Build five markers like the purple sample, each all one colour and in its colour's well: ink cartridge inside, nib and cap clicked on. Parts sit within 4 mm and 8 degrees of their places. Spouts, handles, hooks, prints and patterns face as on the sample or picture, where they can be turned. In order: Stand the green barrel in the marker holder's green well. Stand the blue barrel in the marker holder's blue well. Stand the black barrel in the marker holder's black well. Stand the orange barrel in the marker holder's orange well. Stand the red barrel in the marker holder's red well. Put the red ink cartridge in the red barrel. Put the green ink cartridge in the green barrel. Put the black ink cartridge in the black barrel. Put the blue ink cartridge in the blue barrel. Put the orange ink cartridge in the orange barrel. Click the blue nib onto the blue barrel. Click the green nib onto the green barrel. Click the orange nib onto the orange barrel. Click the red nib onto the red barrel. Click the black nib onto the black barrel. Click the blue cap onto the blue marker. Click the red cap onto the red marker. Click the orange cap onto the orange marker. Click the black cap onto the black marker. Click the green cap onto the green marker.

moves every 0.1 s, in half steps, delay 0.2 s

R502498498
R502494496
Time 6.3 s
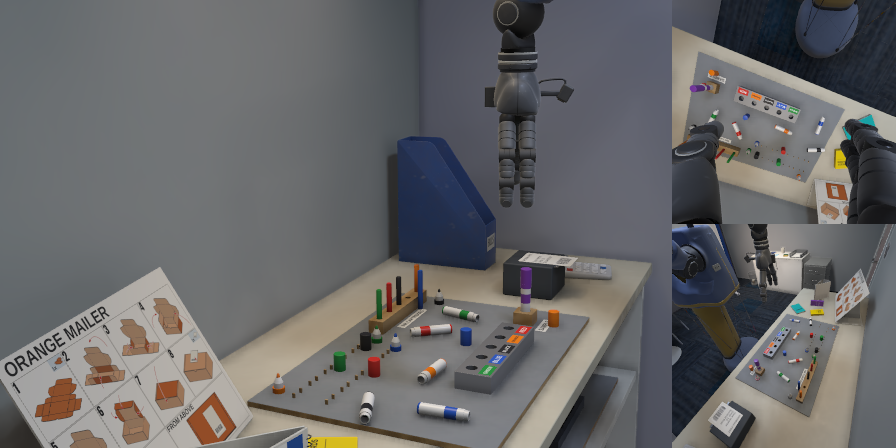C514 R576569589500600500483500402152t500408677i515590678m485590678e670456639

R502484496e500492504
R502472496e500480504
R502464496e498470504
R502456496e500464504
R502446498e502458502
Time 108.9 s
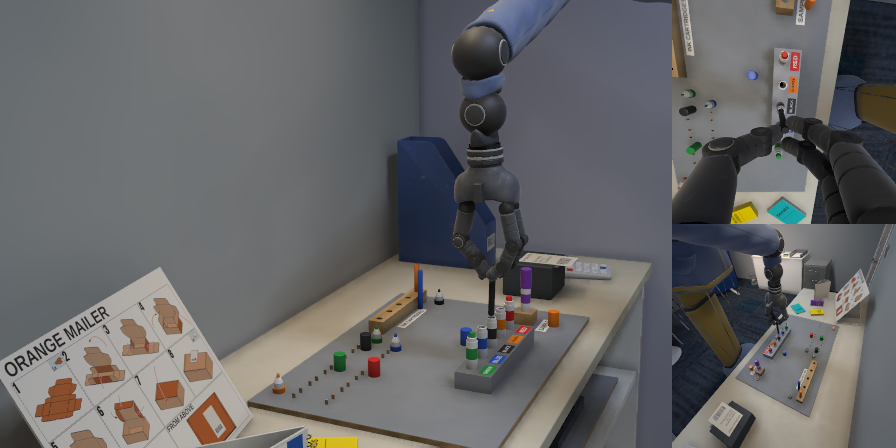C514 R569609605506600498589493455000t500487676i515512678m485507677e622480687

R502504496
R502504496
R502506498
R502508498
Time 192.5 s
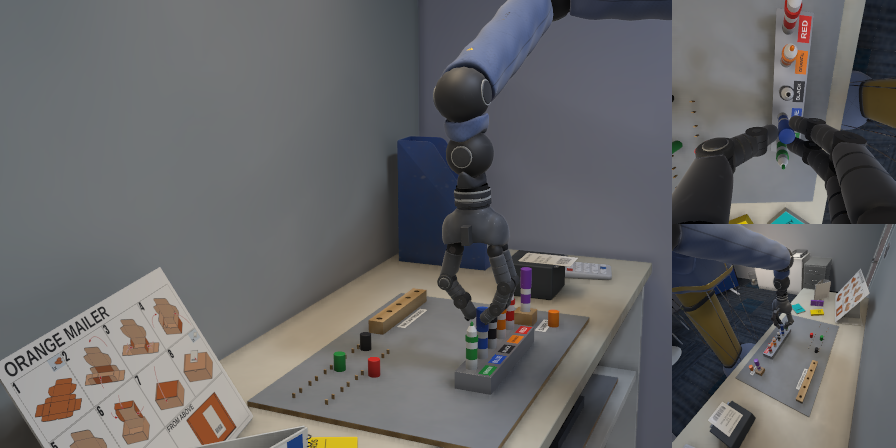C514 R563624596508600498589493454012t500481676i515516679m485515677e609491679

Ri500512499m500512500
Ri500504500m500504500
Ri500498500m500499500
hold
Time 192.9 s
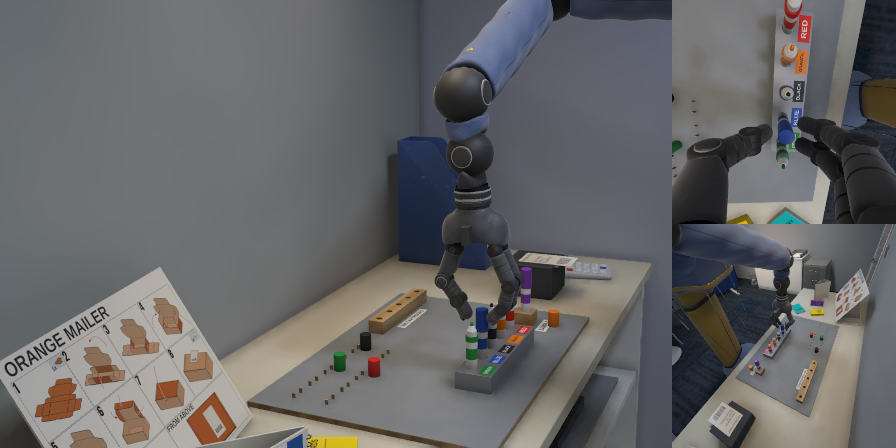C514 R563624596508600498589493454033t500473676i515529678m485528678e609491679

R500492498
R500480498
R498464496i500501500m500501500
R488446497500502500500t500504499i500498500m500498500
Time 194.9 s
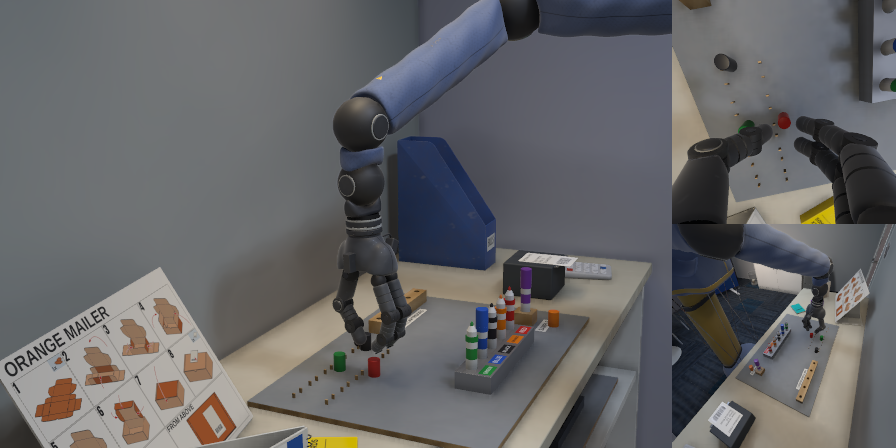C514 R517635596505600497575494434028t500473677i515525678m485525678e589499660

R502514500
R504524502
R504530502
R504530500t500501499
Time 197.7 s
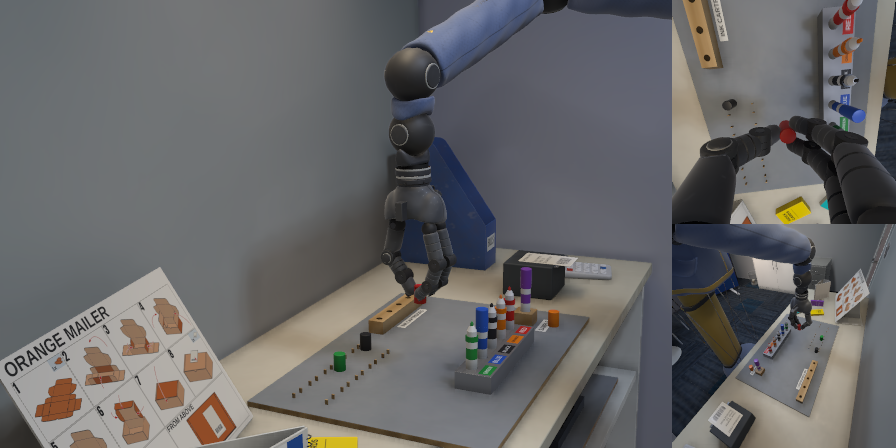C514 R541614609503600497581496441006t500485676i515516678m485514678e611486680

R601476551500488498500
R601502551500488498500
R592522547500488496500
R572544536500490496500t500517492m500486494
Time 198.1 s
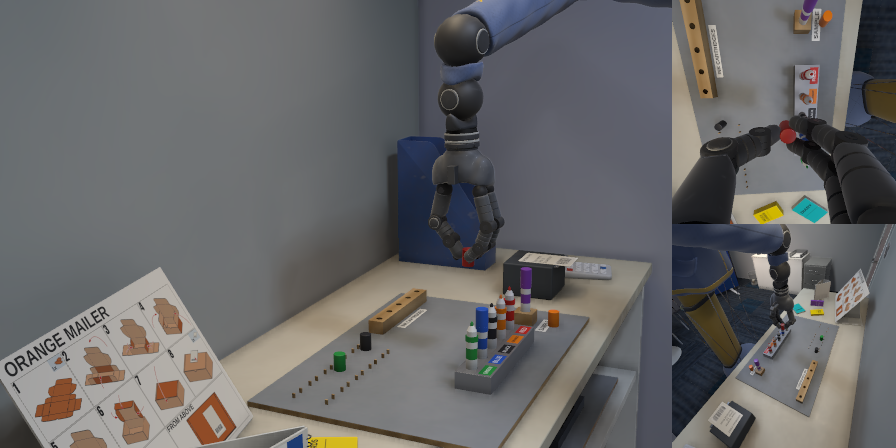C514 R563604620504600497586495448006t500486676i515516678m485514678e633482693

R547552522500494498500t500515493i500488495m500488495e537526518
R524542509t500512495i500490496m500490496
R508524500t500514494i500489496m500488495
Rt500512495i500490496m500490496
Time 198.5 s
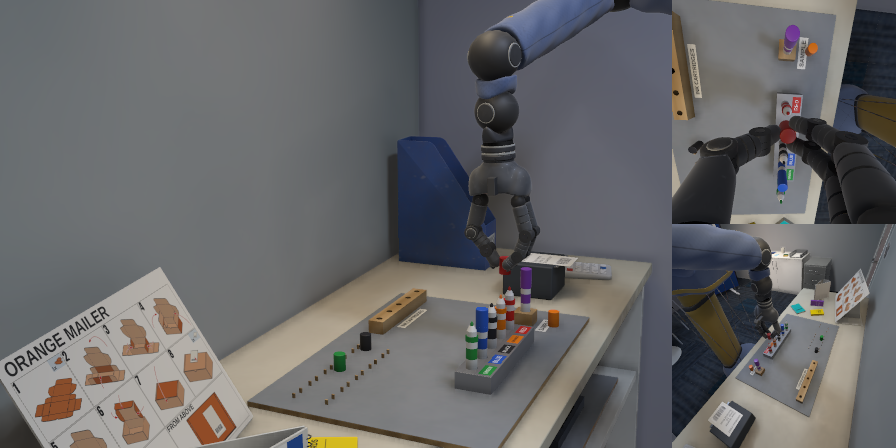C514 R580613629505600497589494455007t500485676i515516678m485514678e648488700

R502498498
R504496498
hold
R502500498t500515493i500488495m500487495
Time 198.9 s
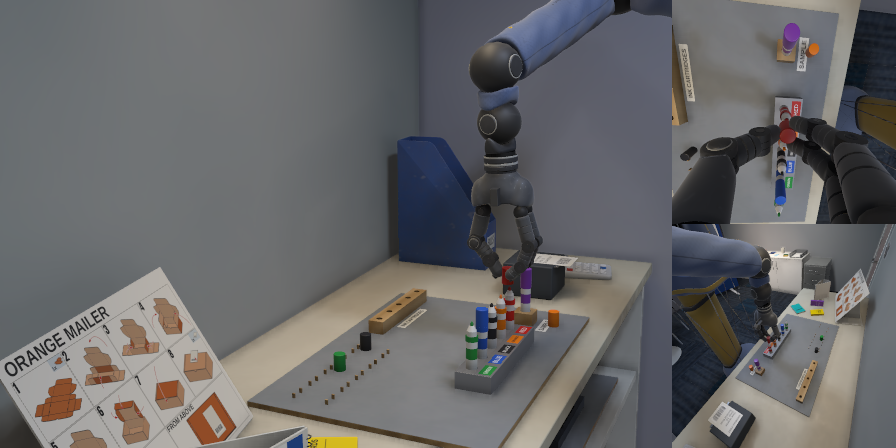C514 R580616629505600497589494455007t500485676i515516678m485514678e648489700

R504504502498500500500t500516493i500487495
R506508504496500500500
R506514502
R504520500
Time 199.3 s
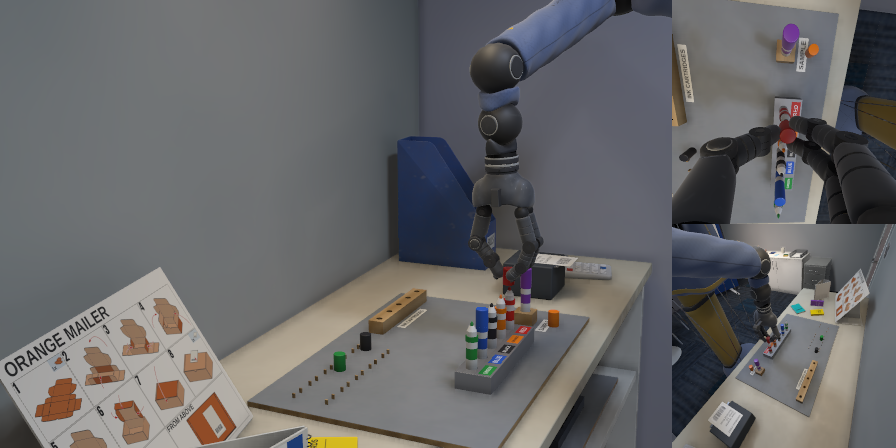C514 R580617630506600496589493455007t500485676i515516678m485514678e649490700

R502524498
R502524496
R500522498
R502522498
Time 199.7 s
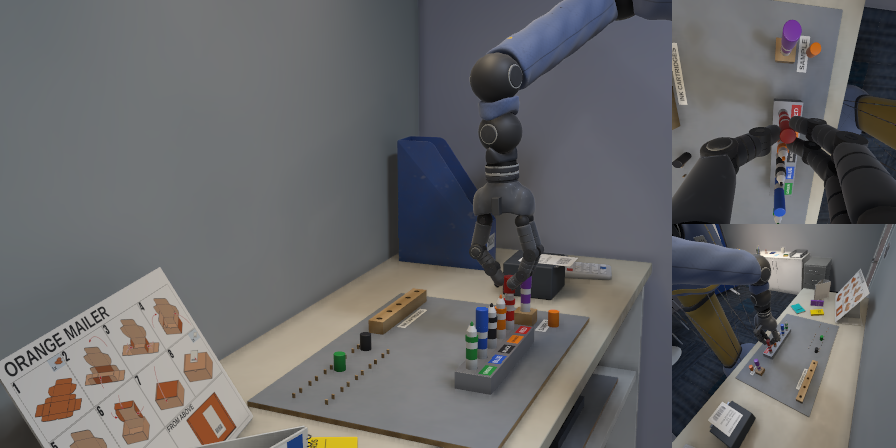C514 R581622630506600495589493455007t500485676i515516678m485514678e648492700

R502520498t500517492i500486494m500485494
R504522498t500520490i500485494m500484493
R504524498t500522489i500483493m500482492e494504498
R504524498t500522489i500482493m500481492e492506496
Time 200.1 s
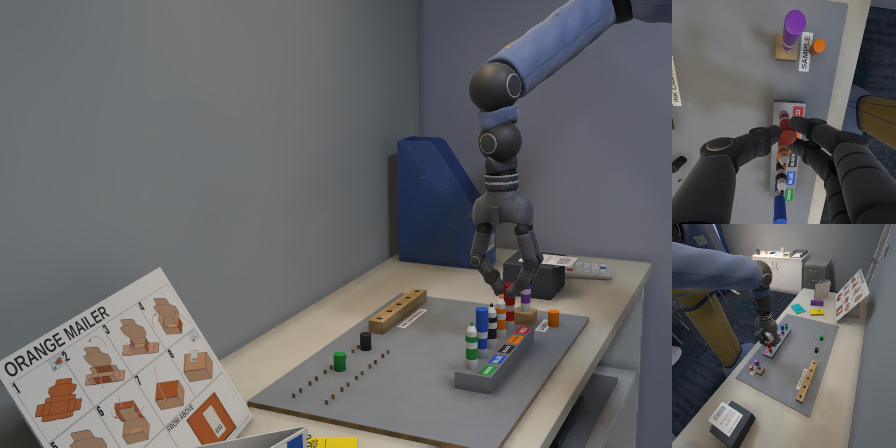C514 R581624630505600495589493455006t500486676i515516677m485514678e648493700

hold
R506518498i500482494
R506508500
R506496498
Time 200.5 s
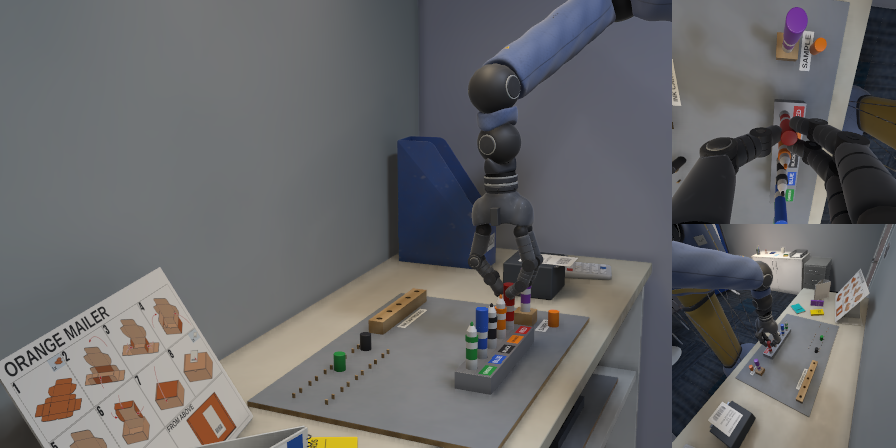C514 R580625630506600495589493455005t500487675i515516676m485514677e647493700

R506486496
R504478496
R504478496t500519492i500485495m500484494
R502486496t500515493i500487495m500487495
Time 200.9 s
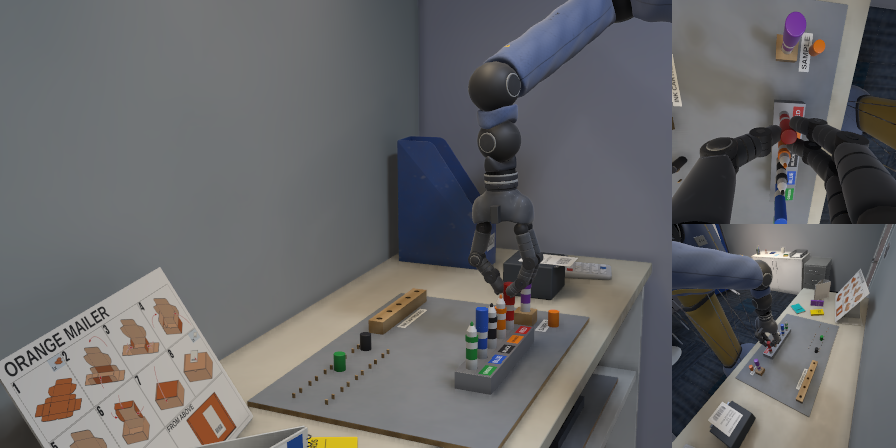C514 R581624630506600495589492455005t500487675i515516677m485514677e648493700

hold
Rt500516493i500487495
hold
hold
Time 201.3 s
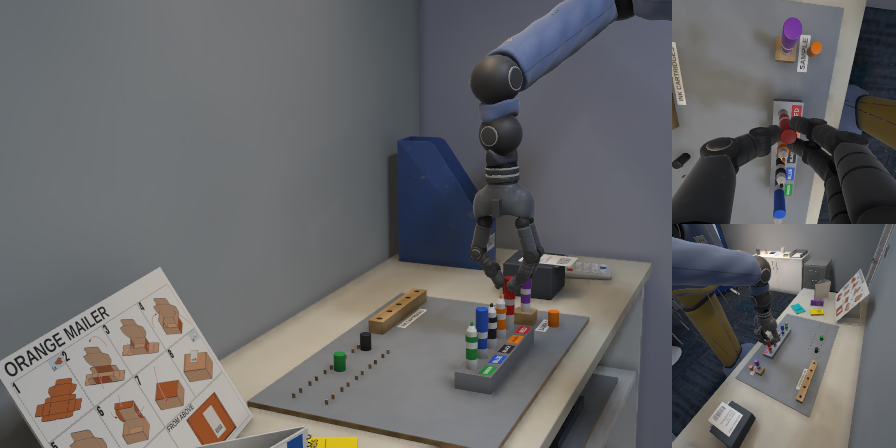C514 R581621630505600495589493455006t500486676i515516677m485514678e649492700

hold
R502506496
R502514496t500512495i500490497m500490497
R502512498t500504498i500497499m500497499
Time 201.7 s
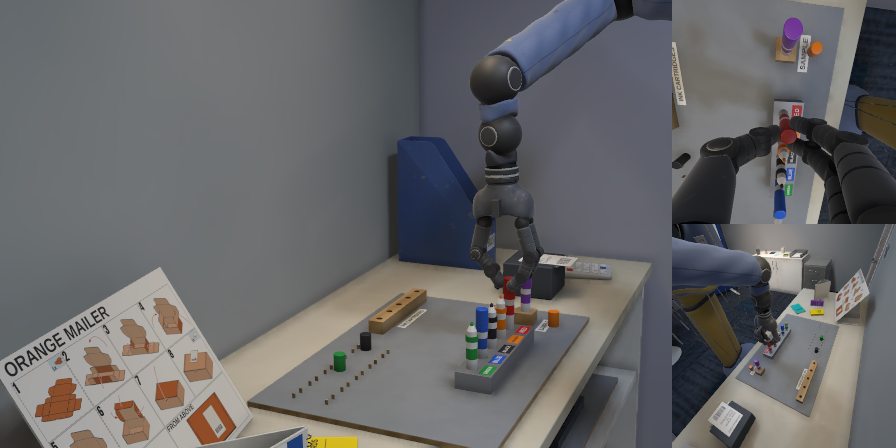C514 R581622630506600495589493455006t500486676i515516677m485514678e648492700

R502504498t500499500i500501500m500501500
Rt500498500i500502500m500502500
Rt500497500i500503500m500503500
Rt500496500i500504500m500504500
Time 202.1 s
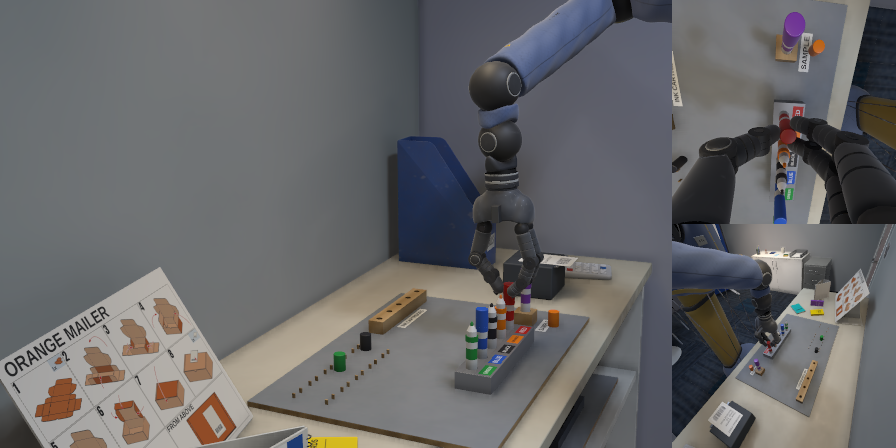C514 R581624630506600495589493455010t500484676i515518678m485516678e648493700

Rt500490500i500510500m500510499
Ri500511500m500511499
Ri500511500m500510499
Ri500502500m500503500
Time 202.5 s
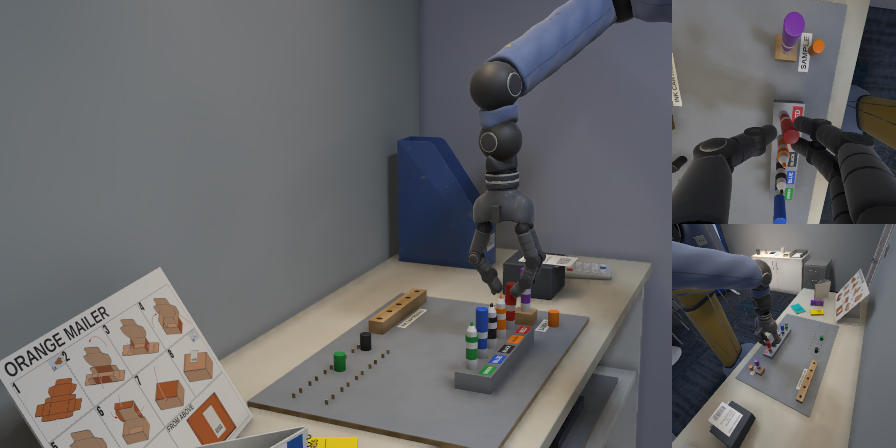C514 R581624630506600495589493455026t500476676i515526678m485524678e648493700

R502494498i500497500m500499500
R502484498m500497501
R502470498500502500500i500497500
R508458502500508500500t500502500i500499500m500499500
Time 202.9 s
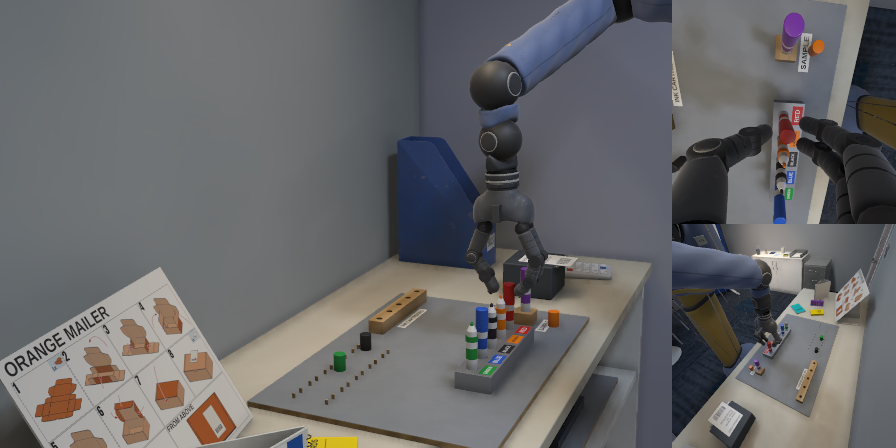C514 R581623630506600495589493455031t500473676i515528678m485527677e648493700

R519456513502520500500t500507499i500496499m500496499e536486510
R537470528502538500500t500501500i500499500m500498500
R554486543502558500500t500504499i500495499m500495499
R571496558502578498500t500496501i500501501m500501501
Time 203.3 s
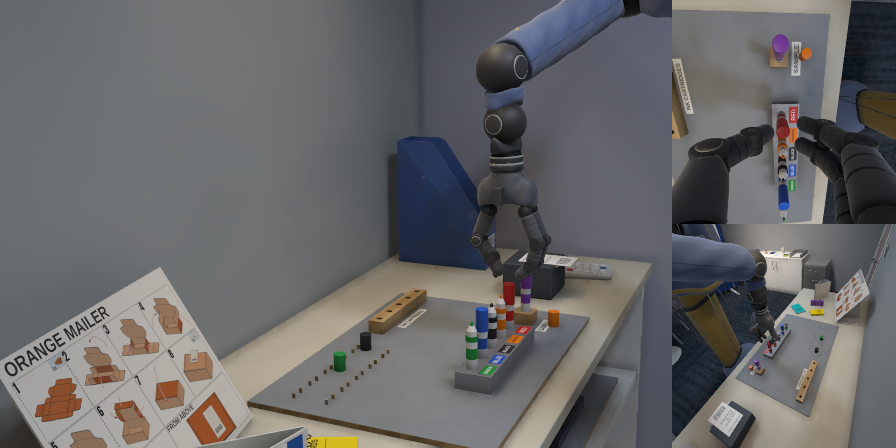C514 R585615634504600495580494441024t500477676i515524677m485524677e658490703

R579500564502588498500i500501501
R573502560502582498500e625528521
R562510549502570500500m500501500e604522509
R542530534502550500500
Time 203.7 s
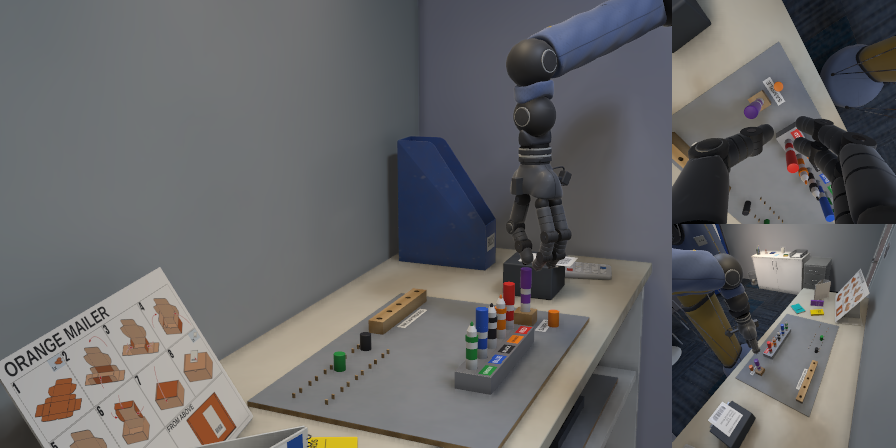C514 R599615645502600494539494408027t500474676i515524678m485524678e678495707

R527554519500530498500
R512568509500514498500
R504570502
R502554498
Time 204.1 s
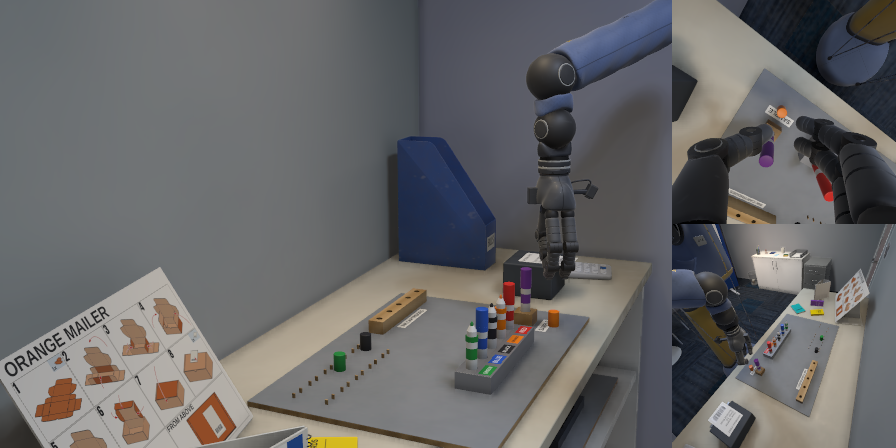C514 R607624652501600494506494400028t500474677i515525678m485525678e693500708

R504532498
R502512496
hold
hold
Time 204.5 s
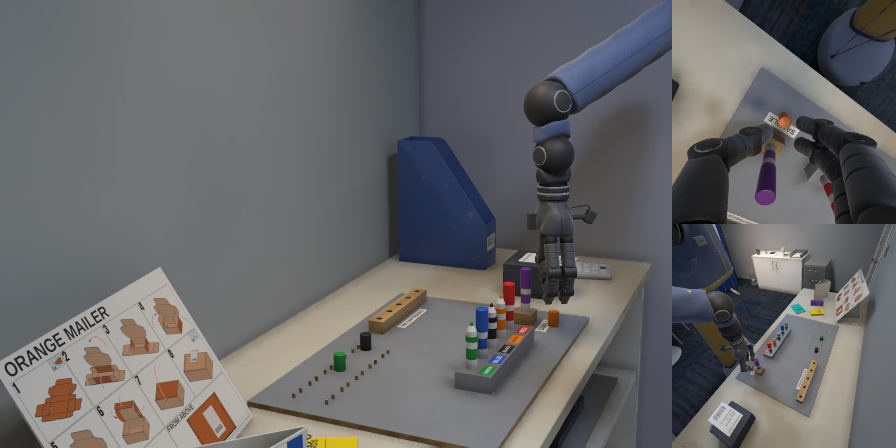C514 R608635653501600494506494400028t500474677i515525678m485525678e689502708

hold
hold
R502498498
R502510498
R504522498
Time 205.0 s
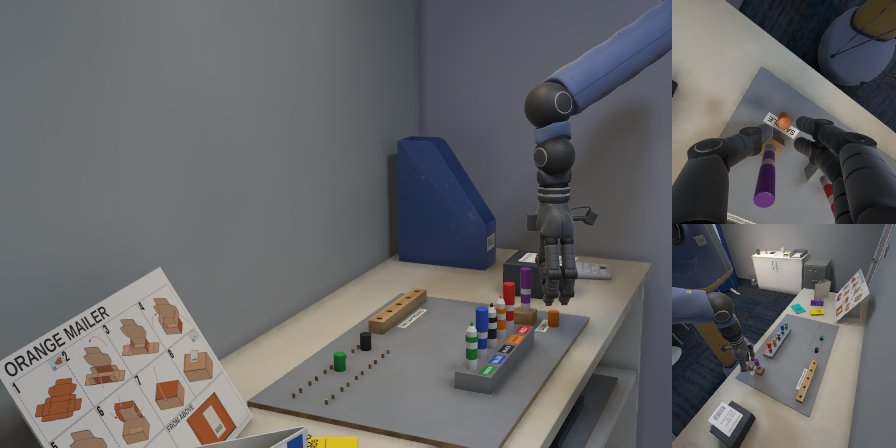C514 R607635652501600494506494400028t500474677i515525678m485525678e689502708

R502530498
R502532498i500499500
R502528496t500503499i500497499m500497499
R504520498t500503500i500496500m500497500
